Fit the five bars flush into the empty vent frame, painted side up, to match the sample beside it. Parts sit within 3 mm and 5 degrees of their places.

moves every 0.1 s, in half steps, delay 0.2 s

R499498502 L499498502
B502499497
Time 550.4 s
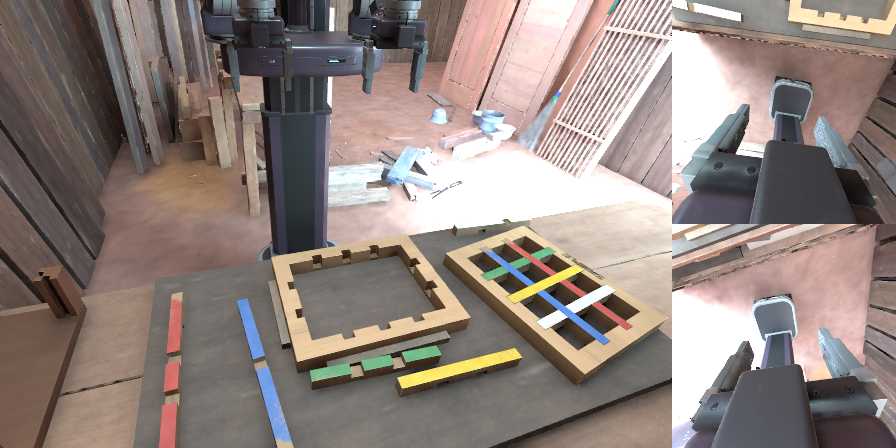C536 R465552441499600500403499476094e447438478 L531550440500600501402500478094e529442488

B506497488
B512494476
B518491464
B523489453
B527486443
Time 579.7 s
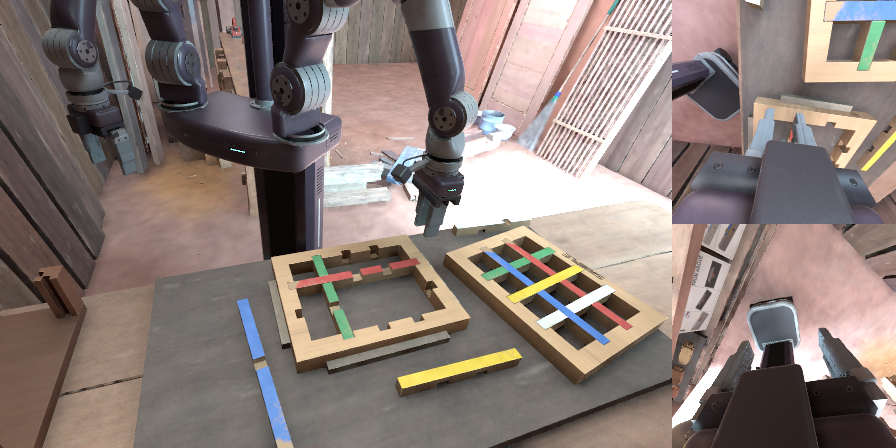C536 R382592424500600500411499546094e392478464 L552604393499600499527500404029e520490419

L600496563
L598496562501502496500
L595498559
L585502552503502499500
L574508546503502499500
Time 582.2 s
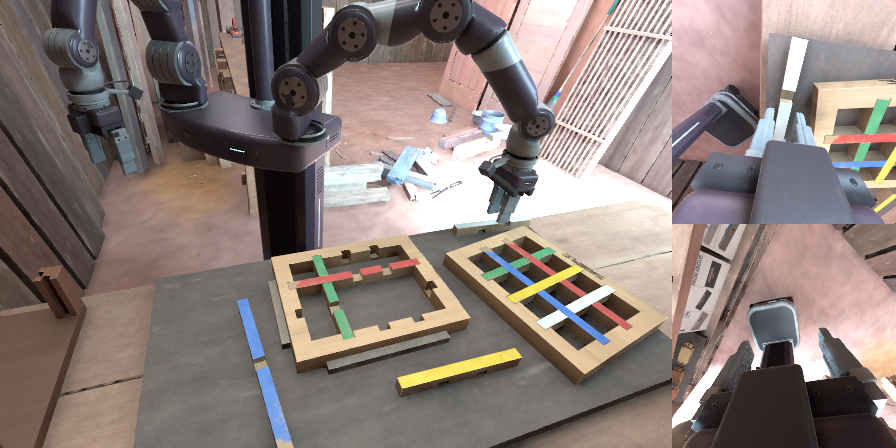C536 R382592424499600500411499546094e392478464 L600616421499600500523500403029e550512433

L497526501
L499522502
L497512501
hold
hold
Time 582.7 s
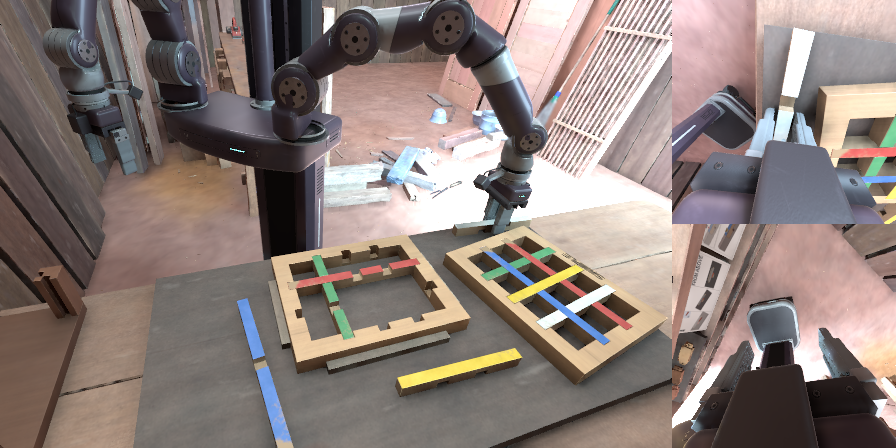C536 R382592424499600500411499546094e392478464 L600623420499600500523500403029e552517432

L499498502500500500472
hold
L498498499
hold
hold
hold
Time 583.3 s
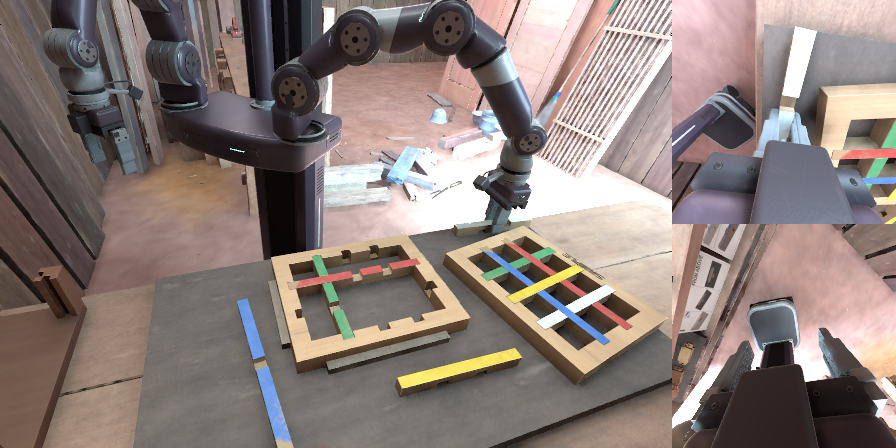C536 R382592424499600500411499546094e392478464 L600623420499600500523500403017e552517432

L499470502
L496442499
L479424488500506500500
L460422471500514500500
L435446451499538502500
L414476434500562504500
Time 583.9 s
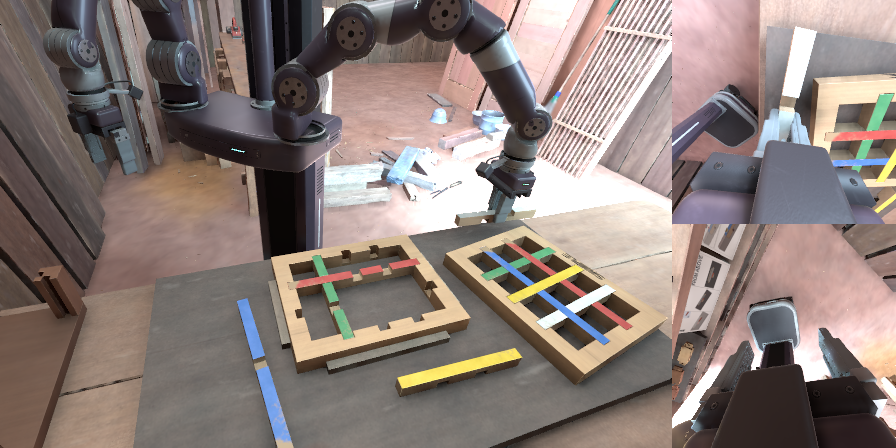C536 R382592424499600500411499546094e392478464 L598613419500600500521500402017e548510432

L405494424500568504500
L399498422500566504500
L397498423499564504500
L397498423499564502500
L397498423501564503500
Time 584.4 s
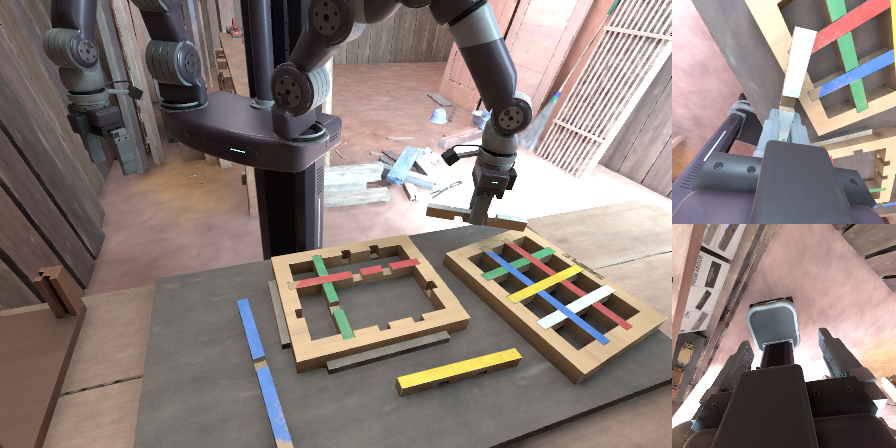C536 R382592424499600500411499546094e392478464 L576606403498600501471500404017e534498423

L399498424500562504500
L405500429500560504500
L413498436500556504500
L427498446501554503500
L441500458499550502500
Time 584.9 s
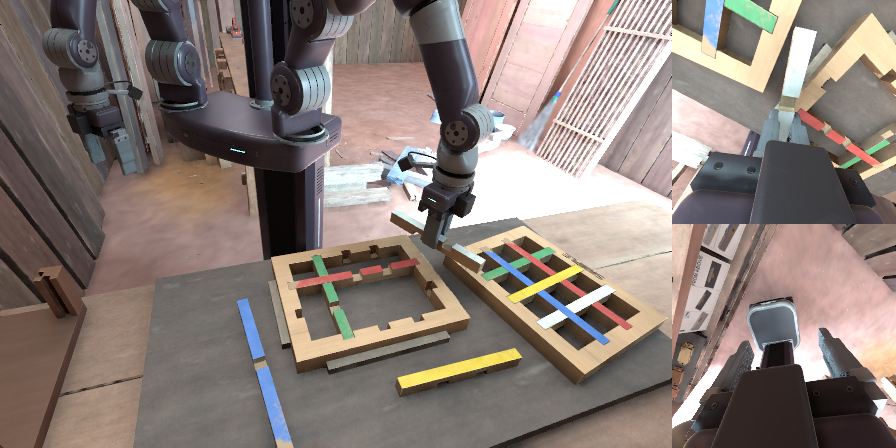C536 R382592424499600500411499546094e392478464 L549606383498600503423501436017e520494411

L456504470499536502500
L466506476499522502500
L471514480
L475522482500504500500
L485522490
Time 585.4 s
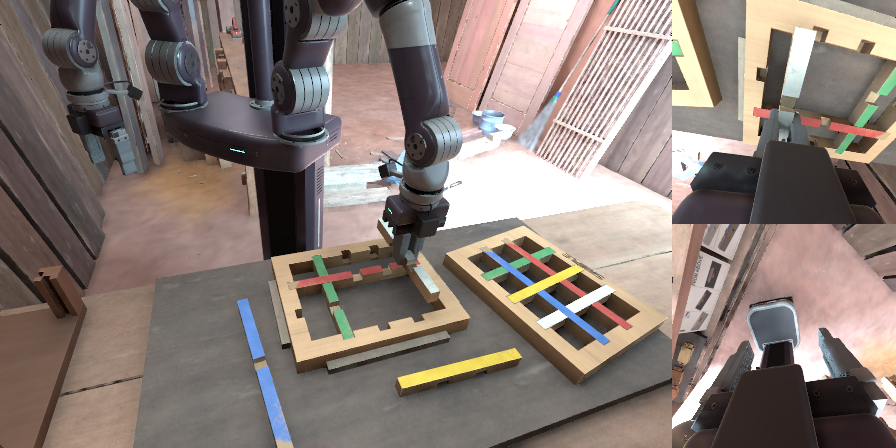C536 R382592424499600500411499546094e392478464 L535607372498600505405500469017e512495404

L494518498
L497510503
hold
hold
hold
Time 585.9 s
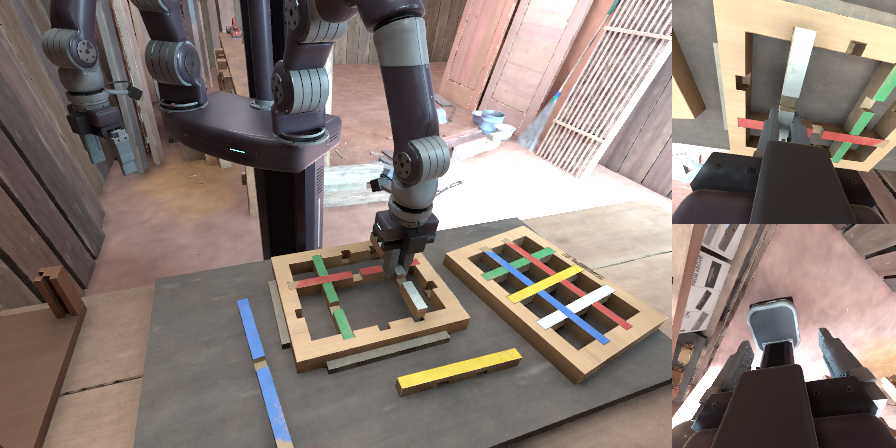C536 R382592424499600500411499546094e392478464 L531613369498600505404500471017e512498400

hold
hold
L501498503
hold
hold
hold
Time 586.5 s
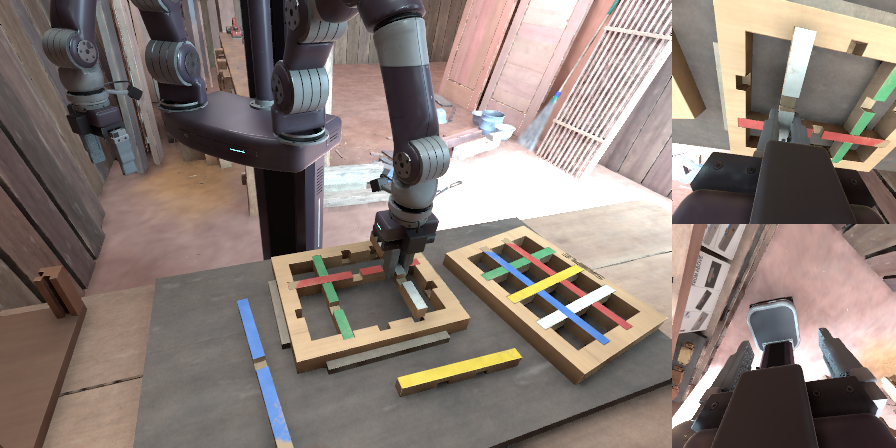C536 R382592424499600500411499546094e392478464 L532613369498600505404500471017e512498400

hold
L497504501
L497508501
L497508501
L497506501
L501502498
L501500496
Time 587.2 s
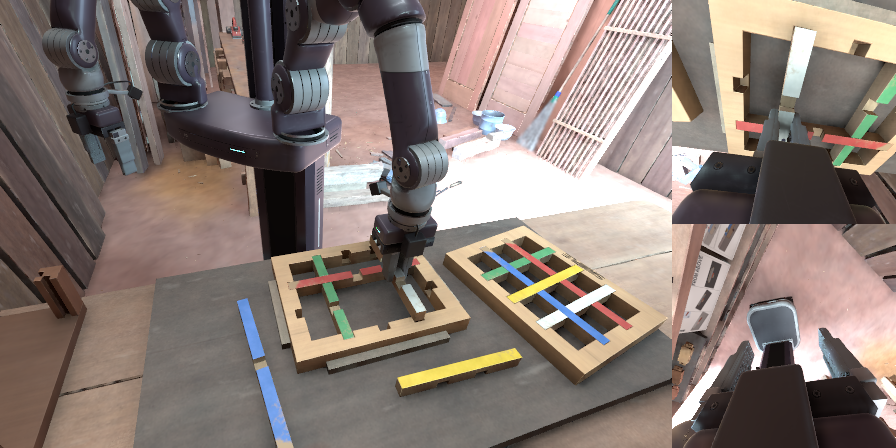C536 R382592424499600500411499546094e392478464 L531615369498600505404500471017e513499400

L501500498496500500500
L499502502494500500500
L499502502
L497506501498498499500
L496510500496500499500
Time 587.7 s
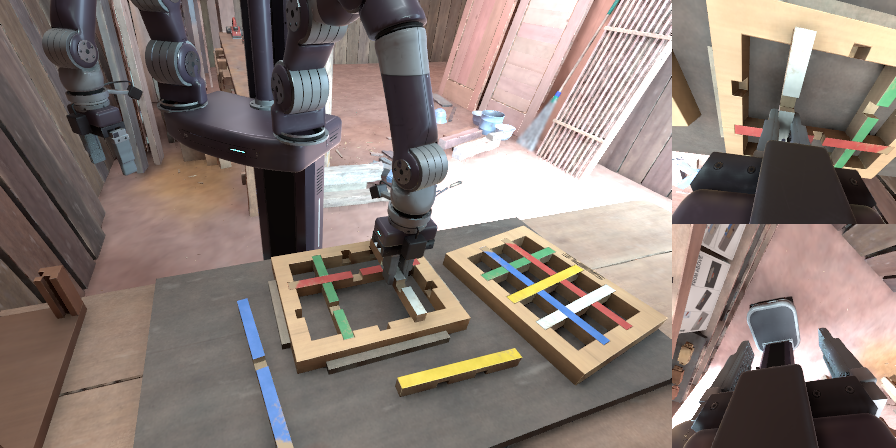C536 R382592424499600500411499546094e392478464 L532616369498600503404499471017e513500399

L496508500
L497504501497500501500
L497506501
L497508501
L497508501
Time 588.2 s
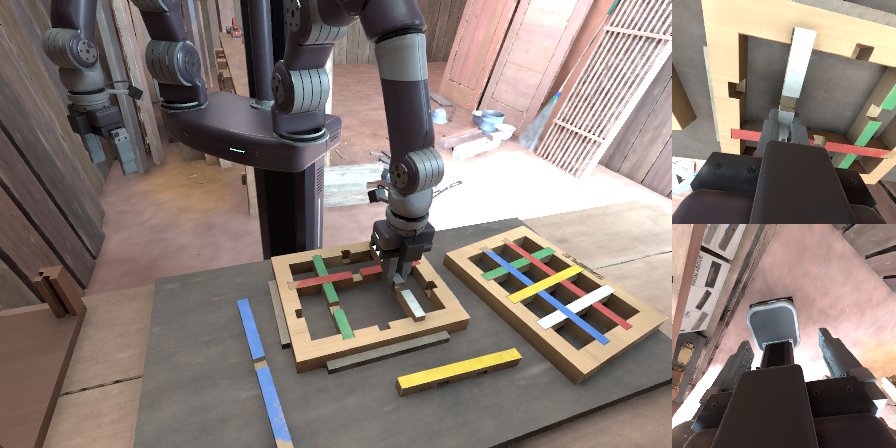C536 R382592424499600500411499546094e392478464 L531618369498600500404498471017e513501399

L497510501
L497510501
L497510501
hold
L497500501
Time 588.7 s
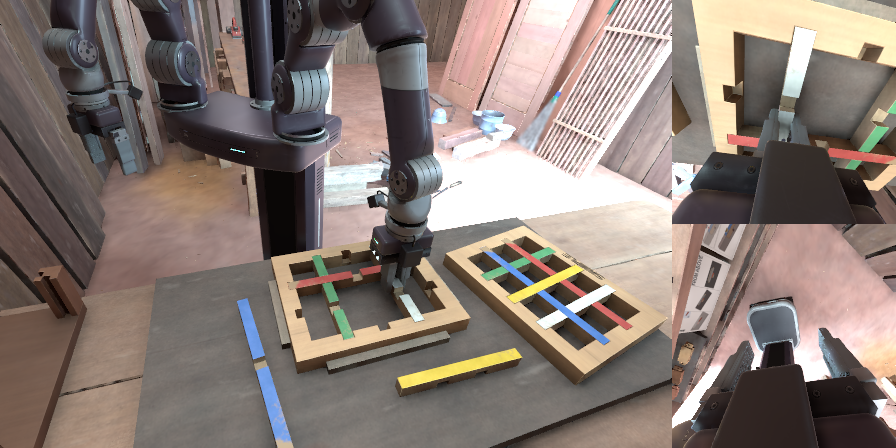C536 R382592424499600500411499546094e392478464 L531621369498600500404499471017e514503398

L497498501
hold
hold
L497498501500500500511
hold
hold
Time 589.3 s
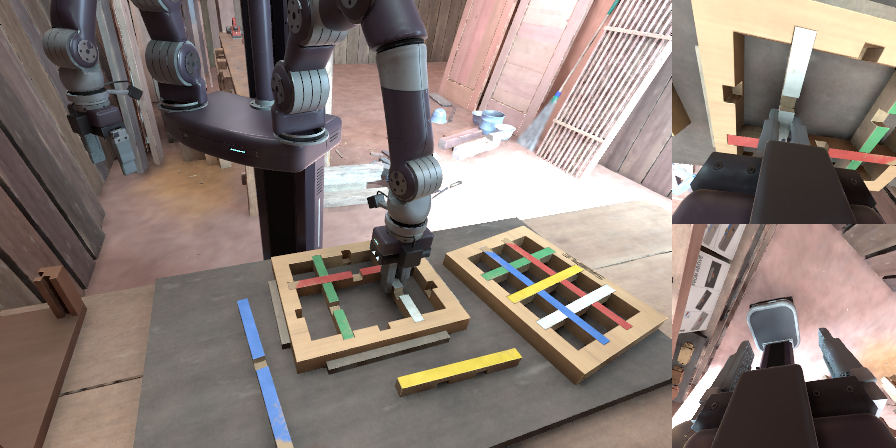C536 R382592424499600500411499546094e392478464 L531621369498600500404499471017e514503398

hold
L499496502
L499482502
L499462502
L499442504
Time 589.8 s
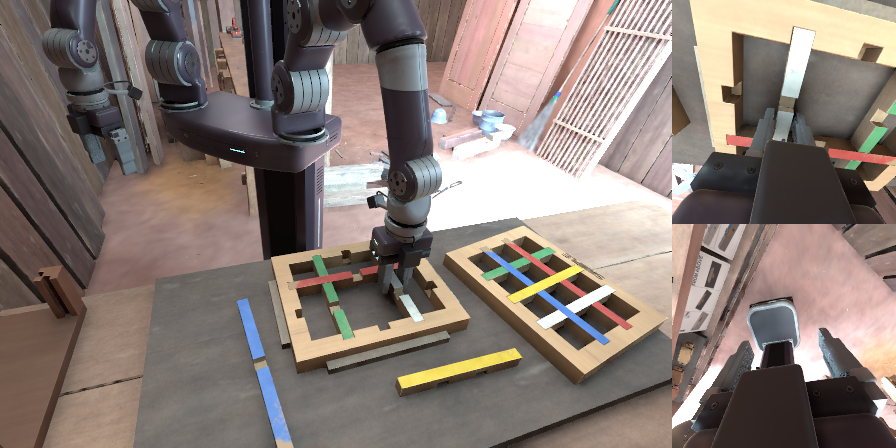C536 R382592424499600500411499546094e392478464 L531621368498600501404499471028e514503398

L499430504
L499434502
L499448502502500501500
L499470502
hold
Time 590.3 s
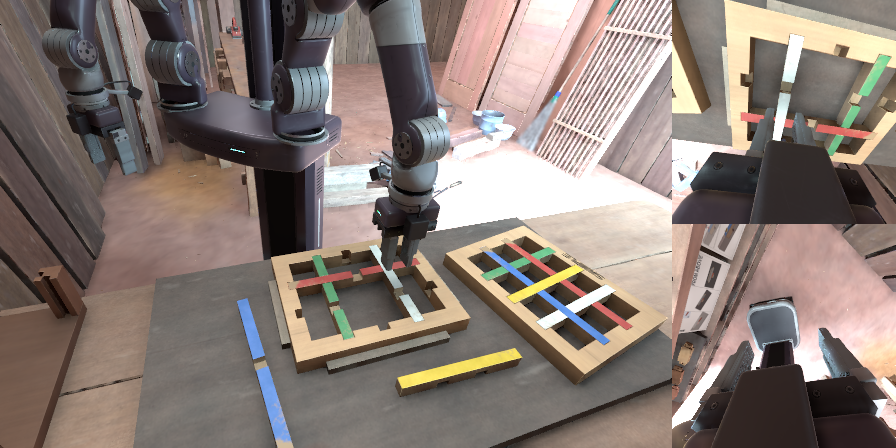C536 R382592424499600500411499546094e392478464 L531605369499600500404499471028e510494404

hold
hold
hold
B498508493
B494523482
B491535473
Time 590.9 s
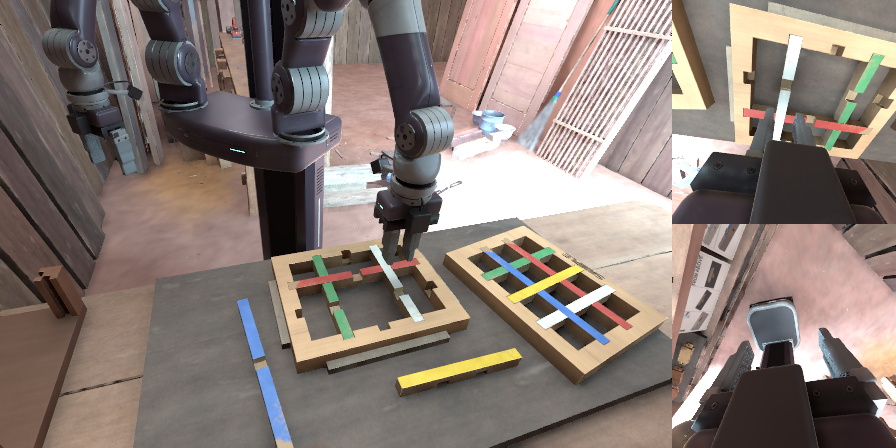C536 R382592424499600500411499546094e392478464 L531603369498600501404499471028e509492406

B490538471
B491531476
B495516487
hold
R486502506
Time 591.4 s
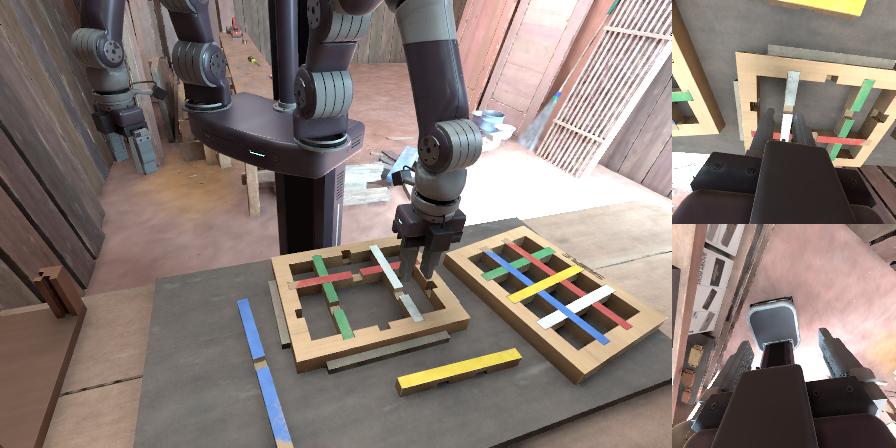C536 R394592426499600501415499553094e407478465 L538604358498600501402498479028e518492397

hold
hold
hold
hold
hold
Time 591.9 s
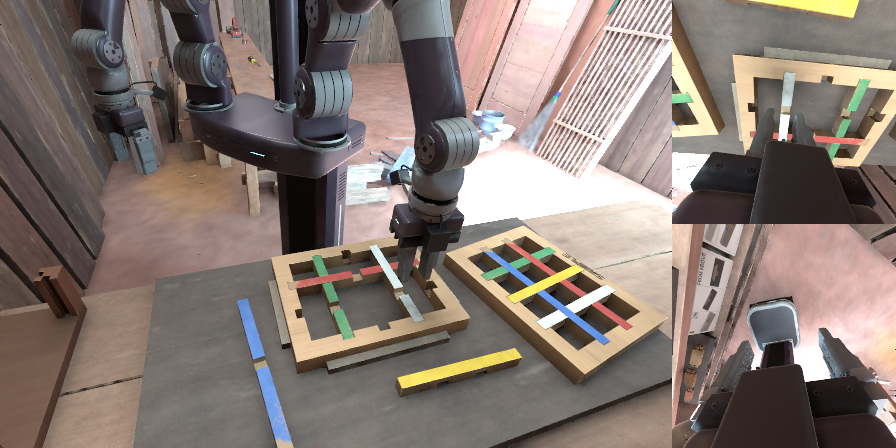C536 R393592426500600500416499554094e408478465 L537603357498600501402499480028e519492396

hold
hold
L476498489500498500500
L449498475500496500500
L422498461498492499500
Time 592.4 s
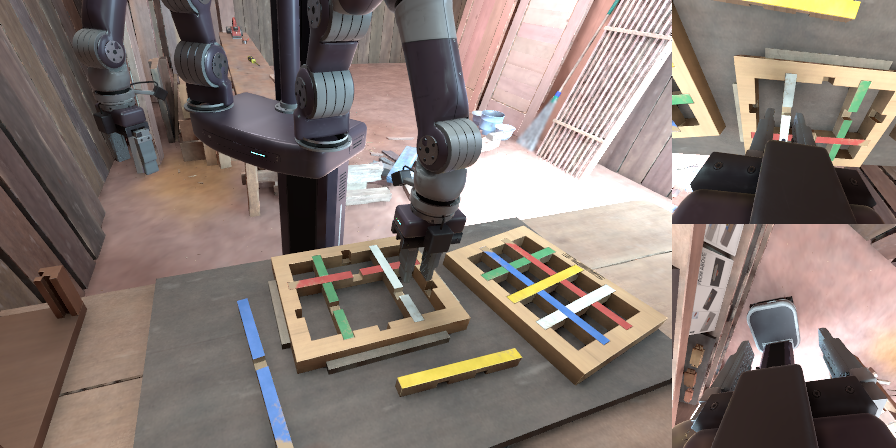C536 R394592426500600500416499554094e408478465 L537603357498600501402499480028e519492396

L402498449498490499500
L393496444500490500500
L391498444499490502500
L389498443498488501500
L389498445498488501500
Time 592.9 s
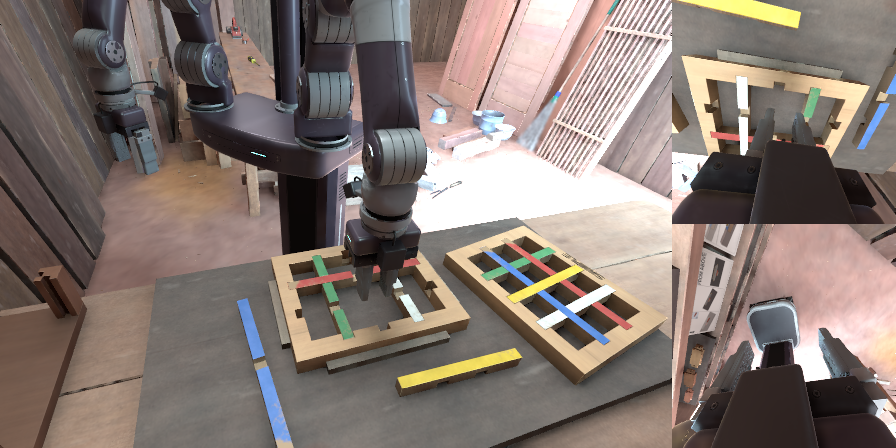C536 R394592426499600500416499554094e408478465 L516603346500600501404500473028e507493390

L397498447498490501500
L406502452498490501500
L420512460499490502500
L434522469499492502500
L453532476
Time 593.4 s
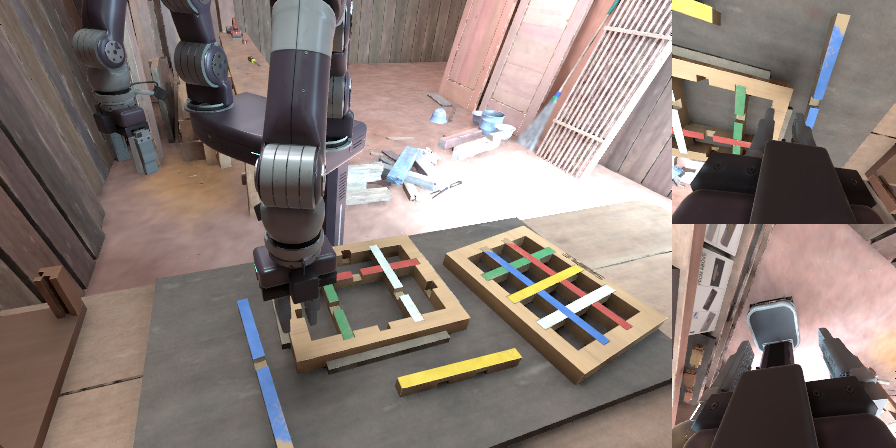C536 R393592426499600500416499554094e408478465 L488603331501600500407501463028e492499382

L470540487
L487536496
L496524499
L499512502
hold
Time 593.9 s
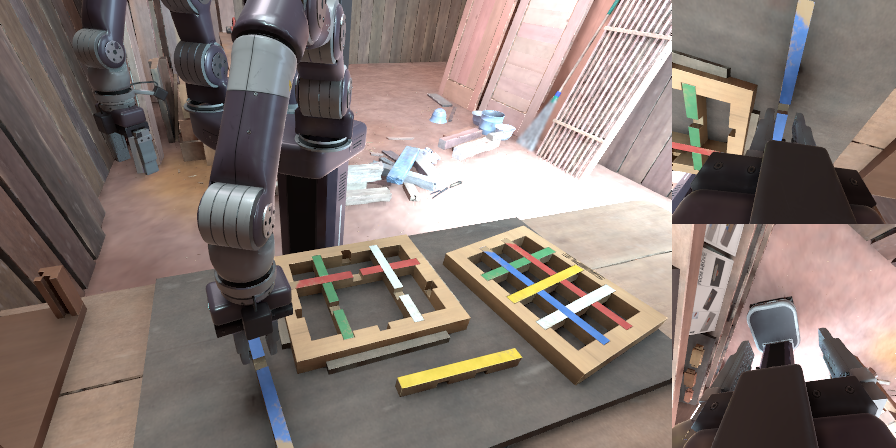C536 R393592426500600500416499554094e408478465 L476612325500600501408501460028e486508376

hold
hold
L502510501
L504522501
L504526501
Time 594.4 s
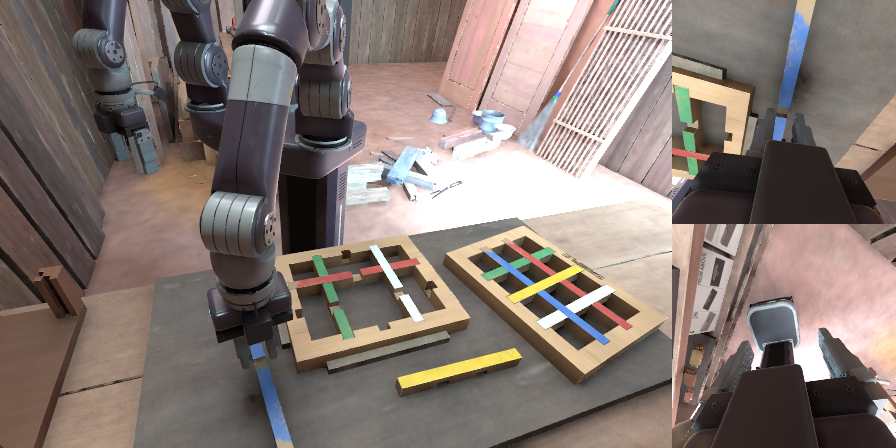C536 R394592426500600500416499554094e408478465 L476614325500600500408500460028e486509375

L499524502
L499524502
L499520502
hold
hold
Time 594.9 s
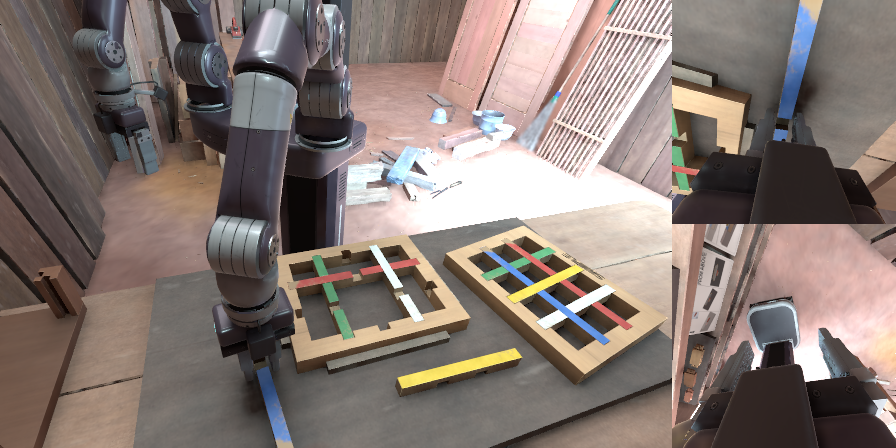C536 R394592426500600500416499554094e408478465 L477622325500600500408500460028e486513373

L499498502
L499498502498502499472
hold
L501498502500500500500
hold
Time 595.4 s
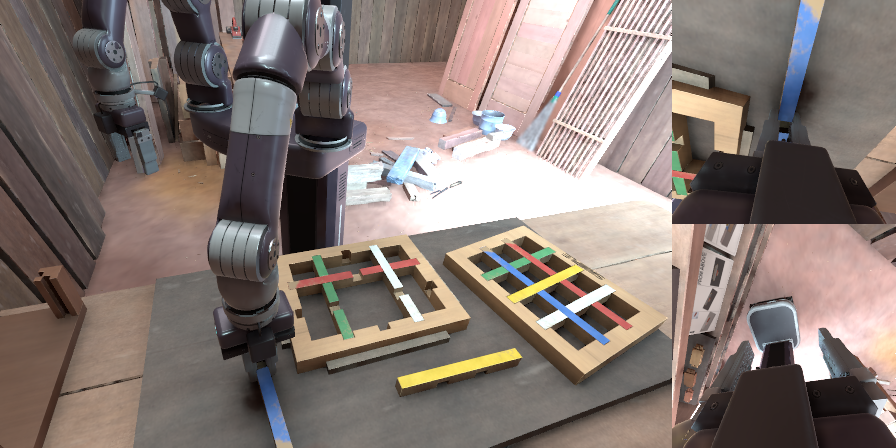C536 R394592426500600500416499554094e408478465 L477623325500600500408500461018e485514372

L499498502
hold
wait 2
L499472502
L503444505
L515422515500506500500
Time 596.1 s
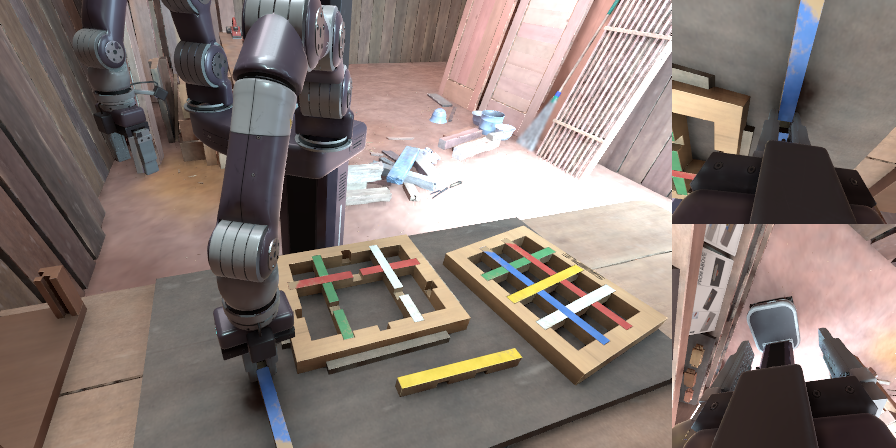C536 R394592426500600501416499554094e408478465 L477622325500600500408500460018e485514372

L528418525500516500500
L543442533502544501500
L554474543504574499500
L565492550503586497500
L575498557503590497500
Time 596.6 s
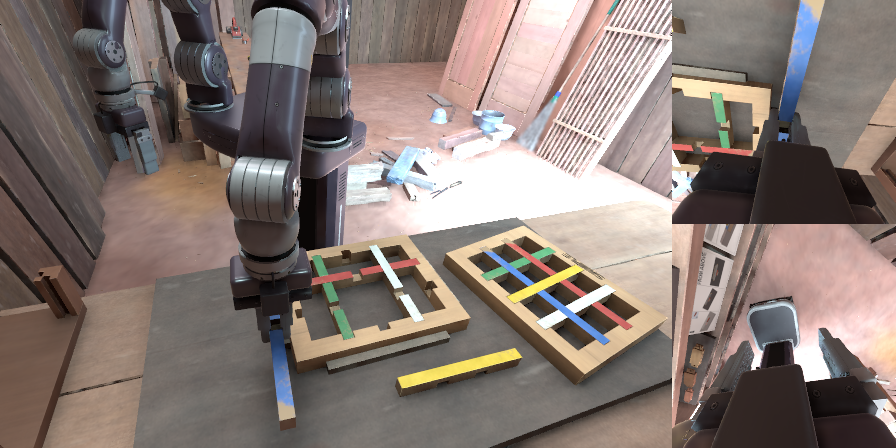C536 R394592426500600500416499554094e408478465 L484606331499600500401499484018e490501380

L580498561502590499500
L580498563503590497500
L575498559503586497500
L567498550503580497500
L551500540501570496500
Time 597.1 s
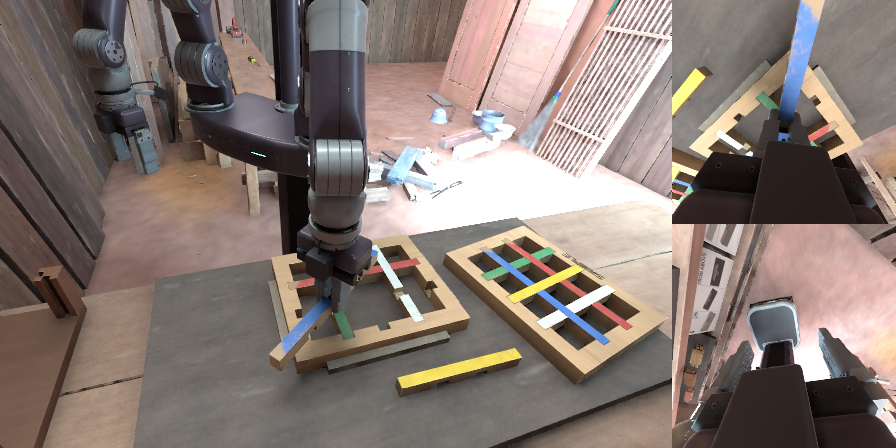C536 R394592426500600501416499554094e408478465 L504606345500600501422499563018e500495388

L537502529501560496500
L527502522501546496500
L523506521501530498500
L524514519501514498500
L522522519
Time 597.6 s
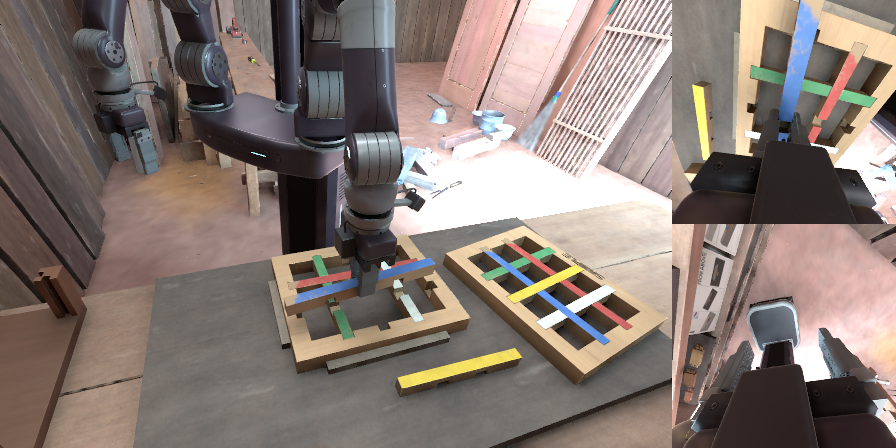C536 R394592426500600501416499554094e408478465 L516607353503600501467500595018e506492392

L513522512
L505518506
hold
L499500502
hold
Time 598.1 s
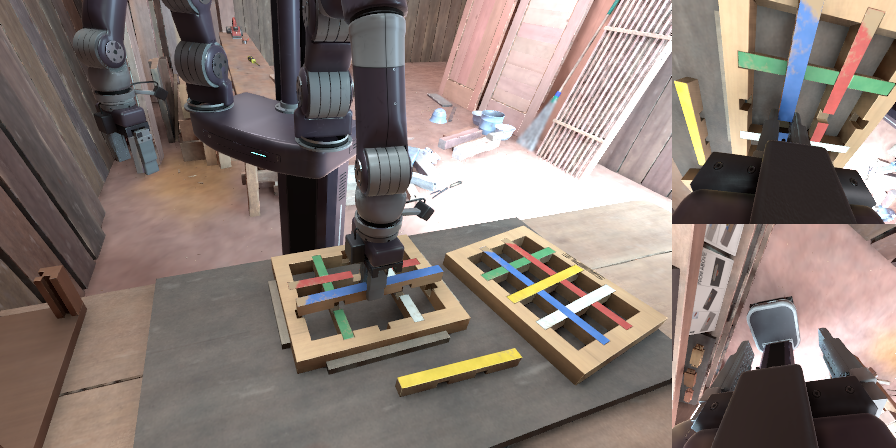C536 R394592426500600500416499554094e408478465 L520612356503600502471499596018e509495391

hold
L499500504
L499504504
L501506504
L501506504
L498506501
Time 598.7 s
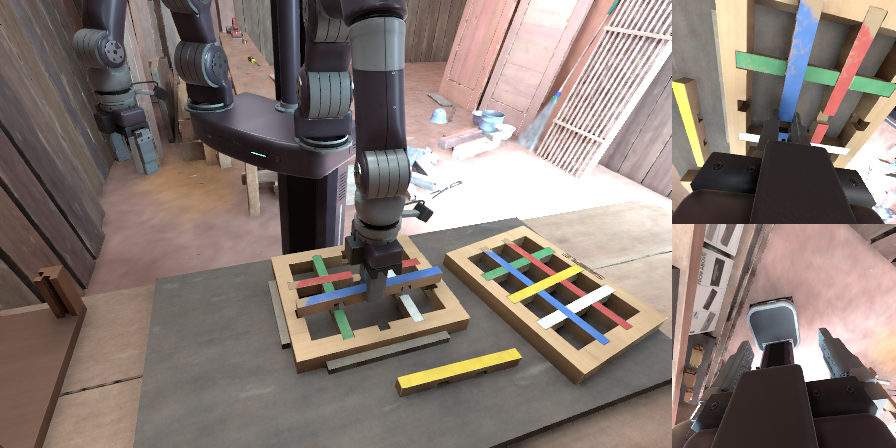C536 R394592426500600500416499554094e408478465 L520613356504600502471499596018e509495390

L494502500
L494500500499500502500
L498502501499500504500
L499504502499500504500
L499504502497500503500
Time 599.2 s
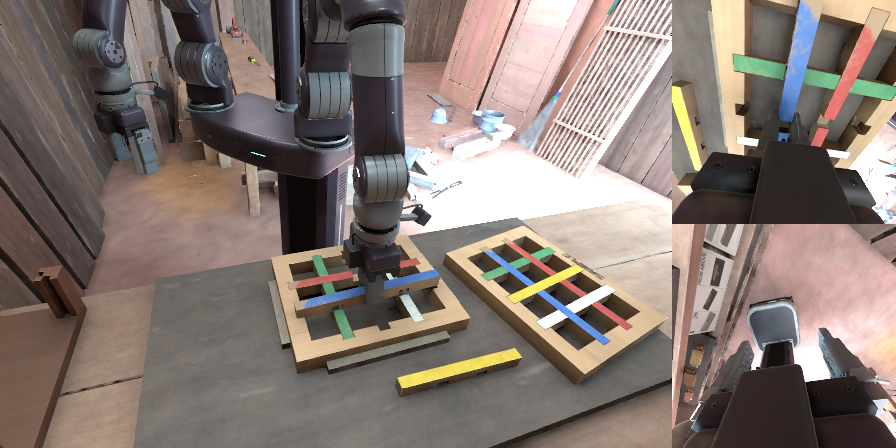C536 R394592426500600500416499554094e408478465 L519615356502600502471499596018e509497389

L499506502
L500508500498500501500
L501508498
L501506498
L501506498
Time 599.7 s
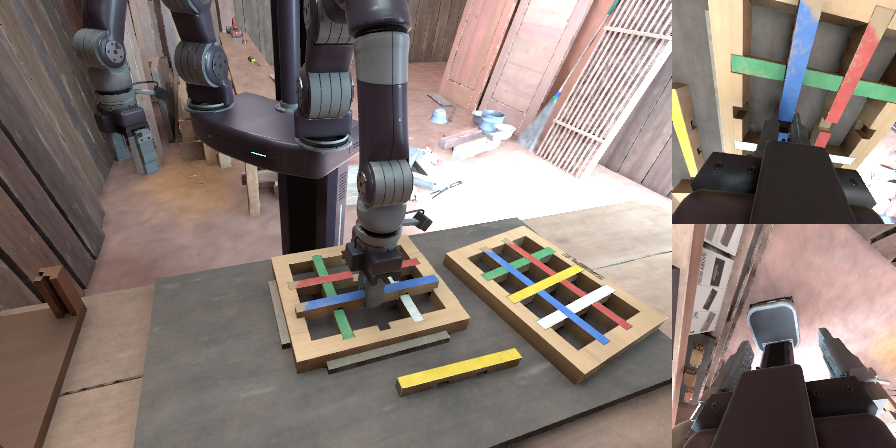C536 R394592426500600500416499554094e408478465 L519617356500600500471500596018e511498389

L501508498
L501510498
L501508498
L501508498
L499510498
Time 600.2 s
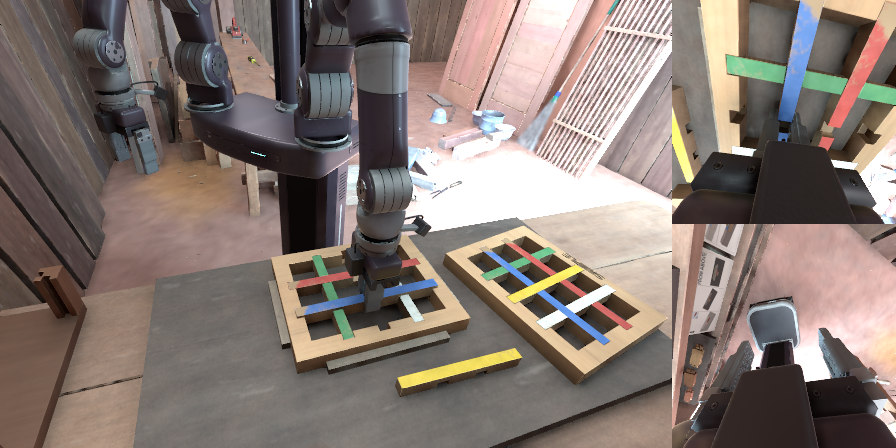C536 R394592426500600500416499554094e408478465 L519620356500600500471500596018e511500387

hold
L500500500
L500498500
hold
hold
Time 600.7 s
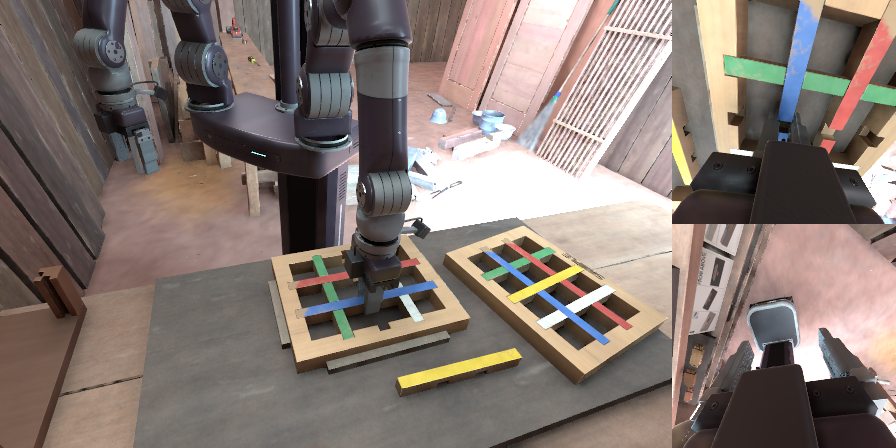C536 R394592426500600500416499554094e408478465 L519621356500600500471500596018e511501386

L500498500498500499511
hold
hold
hold
L499494502
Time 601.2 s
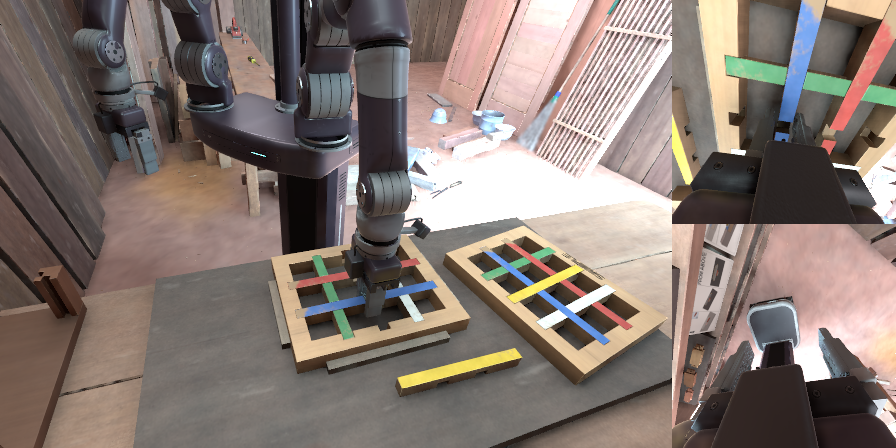C536 R394592426500600500416499554094e408478465 L519621356500600500471500596029e511501386

L499474502
L502450501
L512432489500492500500
L523430479501480502500
L523452478501454502500
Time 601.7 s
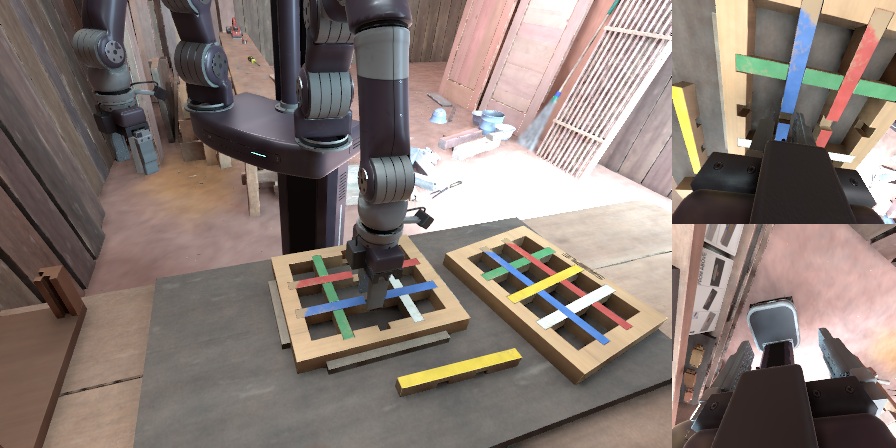C536 R394592426500600501416499554094e408478465 L520614355500600499470501595029e511497389

L521478479500428500500
L518490480500414500500
L518492480500412500500
L521494479500414500500
L524494476500414500500
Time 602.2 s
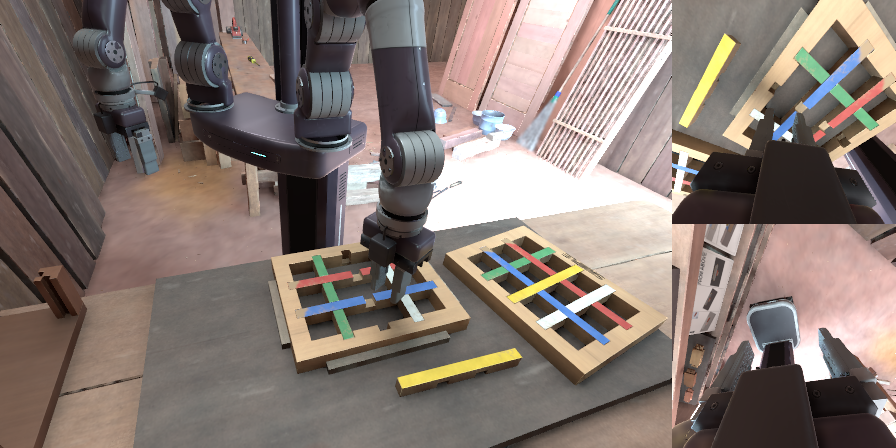C536 R394592426500600500416499554094e408478465 L525605349500600500422500563029e512493392

L526496474499412502500
L529496471498412501500
L529496471498414499500
L527496472500414500500
L527496472500412500500
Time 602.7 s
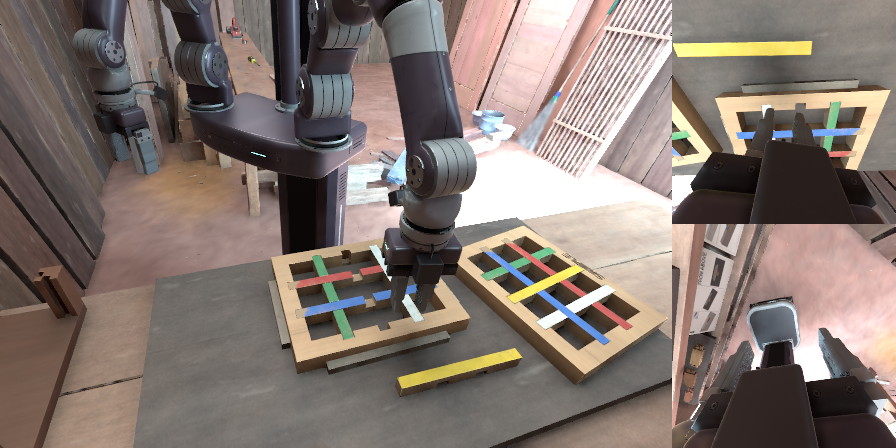C536 R394592426500600500416499554094e408478465 L532604341500600500401500486029e516497388

L527496472500412500500
L524496476498414499500
L521496479498414499500
L520498483498414501500
L517502484498414501500
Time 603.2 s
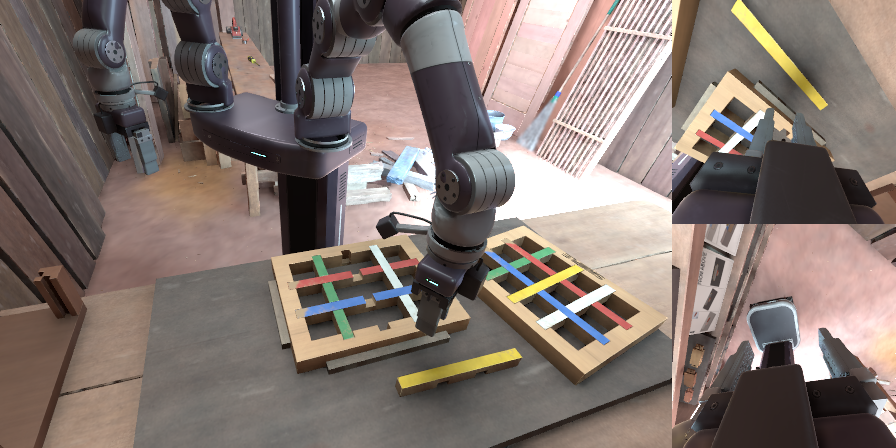C536 R394592426500600500416499554094e408478465 L539604333500600500444500417029e519502384

L515502485498418499500
L512502487500426500500
L517506484500446500500
L521514477498466499500
L521528479498482499500
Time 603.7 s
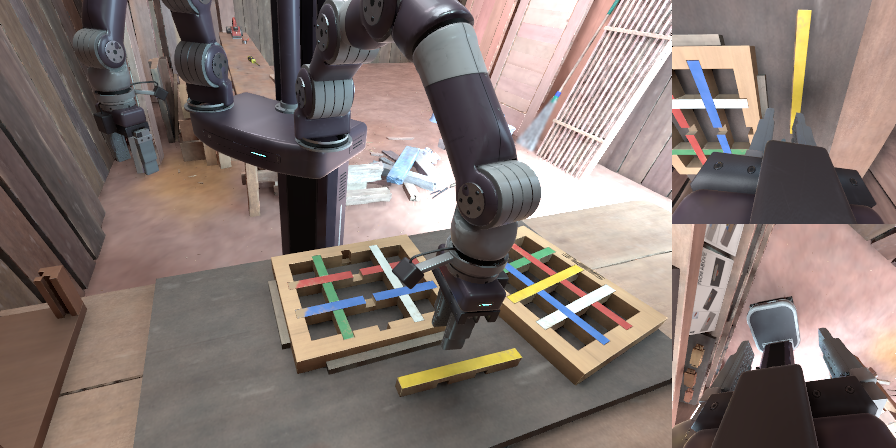C536 R394592426500600500416499554094e408478465 L544605328500600500515500401029e522506381

L517538486
L509532492
L502520499
L499508502
hold
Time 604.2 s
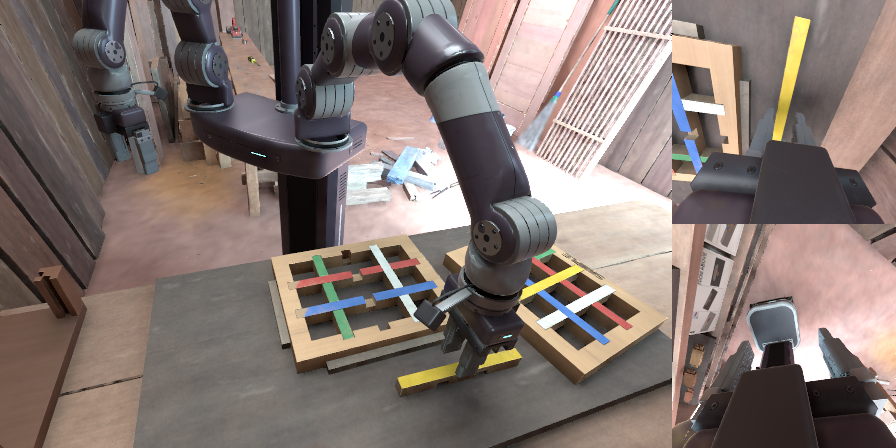C536 R394592426500600500416499554094e408478465 L548613324500600500527500404029e525515376

hold
hold
L514506508
L525516514
L520524510
L507530504
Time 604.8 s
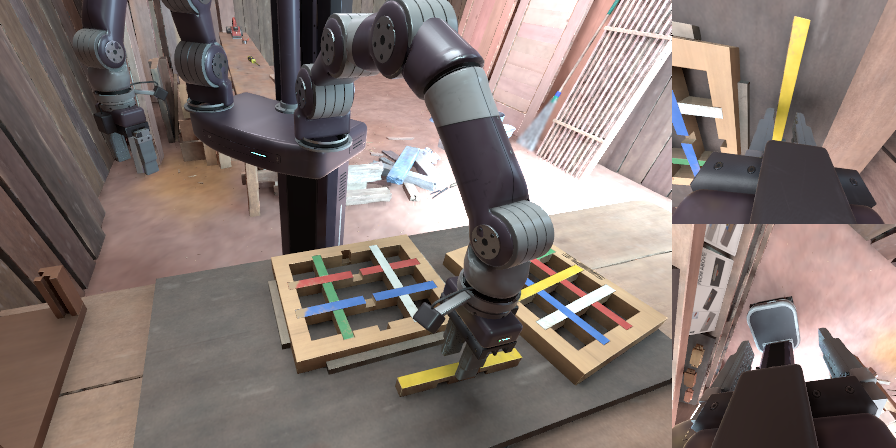C536 R394592426500600501416499554094e408478465 L549615324500600500526500404029e526516376

L499530502
L499526502
L499512502
L499502504
hold
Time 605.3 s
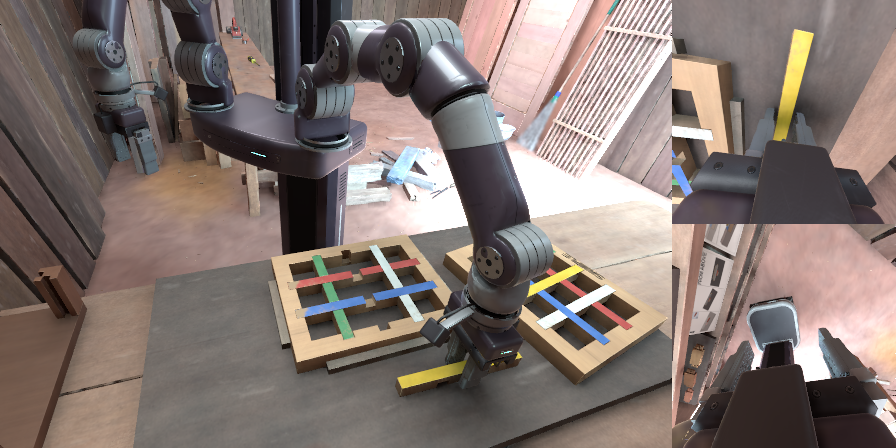C536 R394592426500600500416499554094e408478465 L552623325500600500526500404029e529522374

L499498504500500500472
L499498502
hold
hold
hold
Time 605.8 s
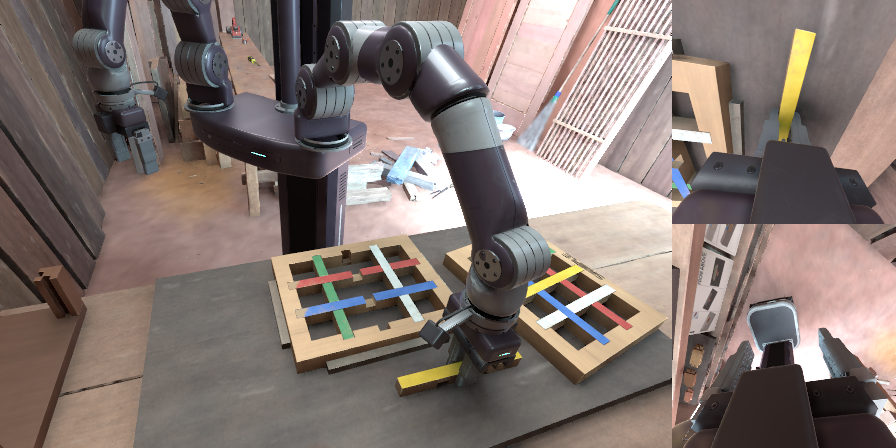C536 R394592426500600500416499554094e408478465 L552623325500600500526500404017e529522374

hold
L499474502
L498446506
L489424516500502500500
L478418527500510500500
L464440539501540502500
L452472551501570502500
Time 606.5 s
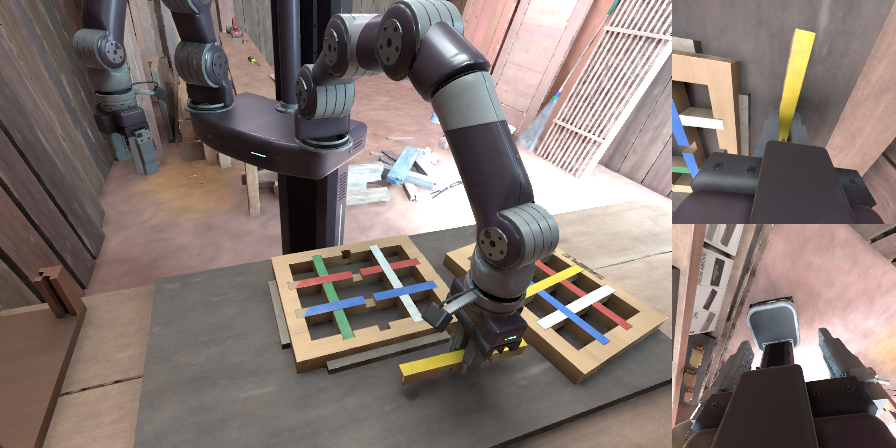C536 R394592426499600501416499554094e408478465 L551614326500600499526499403017e527514377

L442492564501584502500
L433496574503586503500
L430498578503586503500
L430498578503586503500
L435498573503582503500
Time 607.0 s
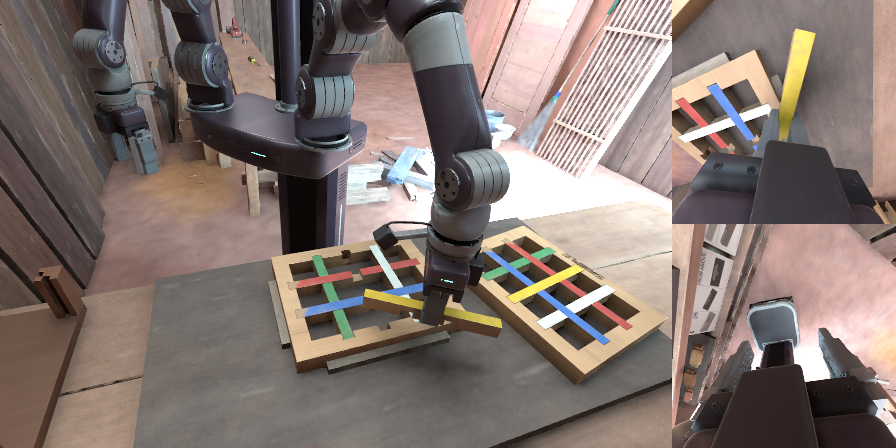C536 R394592426499600501416499554094e408478465 L538606341499600500466499406017e519499387

L444500565504574501500
L457500548504564501500
L470502533504554501500
L478504527502540501500
L481508524500524500500
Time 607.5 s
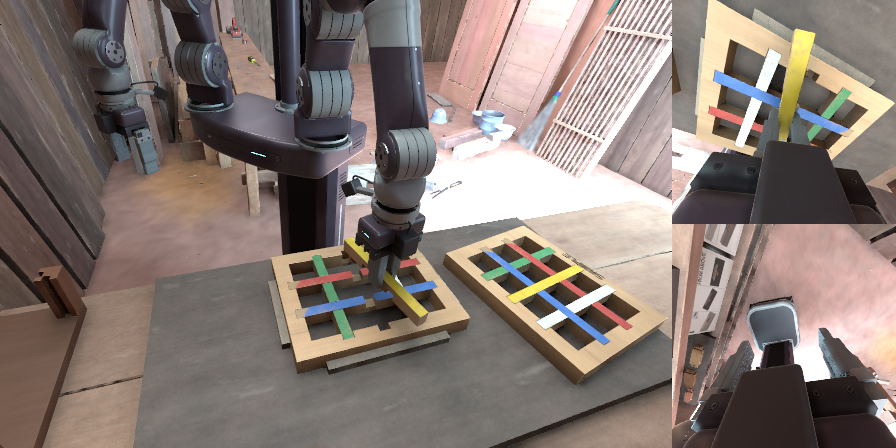C536 R394592426499600501416499554094e408478465 L522606358498600503413500451017e511492395

L481514524499510502500
L482520520
L488522513
L496518505
L499508502
